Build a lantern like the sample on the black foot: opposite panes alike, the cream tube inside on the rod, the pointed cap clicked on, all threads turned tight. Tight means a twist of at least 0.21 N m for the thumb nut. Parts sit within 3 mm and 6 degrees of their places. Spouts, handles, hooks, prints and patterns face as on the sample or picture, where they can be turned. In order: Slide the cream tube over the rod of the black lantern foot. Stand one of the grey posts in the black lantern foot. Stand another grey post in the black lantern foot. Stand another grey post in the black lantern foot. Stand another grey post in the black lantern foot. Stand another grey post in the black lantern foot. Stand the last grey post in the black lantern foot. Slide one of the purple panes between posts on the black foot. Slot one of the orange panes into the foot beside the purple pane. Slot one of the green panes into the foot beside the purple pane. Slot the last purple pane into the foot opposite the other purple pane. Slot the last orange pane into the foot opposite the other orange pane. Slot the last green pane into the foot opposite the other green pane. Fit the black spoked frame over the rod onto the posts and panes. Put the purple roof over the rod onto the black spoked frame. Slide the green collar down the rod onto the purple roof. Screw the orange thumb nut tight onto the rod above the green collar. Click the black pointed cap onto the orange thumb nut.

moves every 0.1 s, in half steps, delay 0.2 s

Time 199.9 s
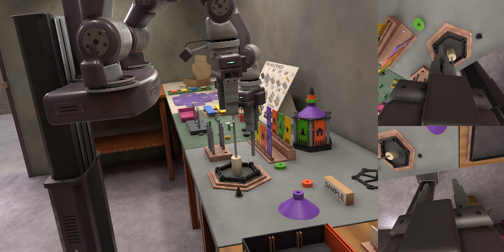C515 R524543442500600500515500401052e486428448 L546577499501600500428501430010e514460516

L444532445
L463530465
L481520485
hold
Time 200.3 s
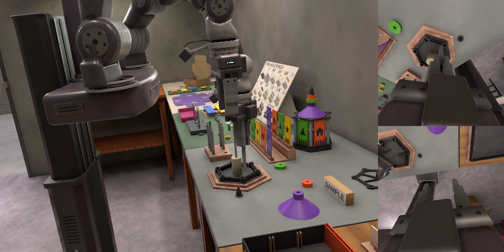C515 R524543442500600500515500401052e486428448 L536584486500600500428500431010e510465506

hold
hold
hold
L497498500
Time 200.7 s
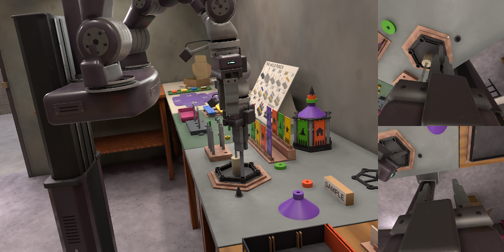C515 R524543442500600500515500401052e486428448 L535585486500600500428500431010e510466505

L498500501
L498502501499500498500
L498506501
L497508502
